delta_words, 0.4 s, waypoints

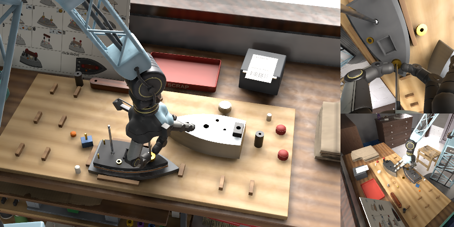R -64 1030 879, 2 100 3, 63 -4 78, 14, tips 0 -19 155, 30 126 155, 0 18 162, -30 129 153. Base. Camera 1088, -1 71 71, 100 2 0

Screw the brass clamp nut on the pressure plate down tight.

R down 4 near 2 cw 50 open 2t500498503m500500500r500500500 B500500500
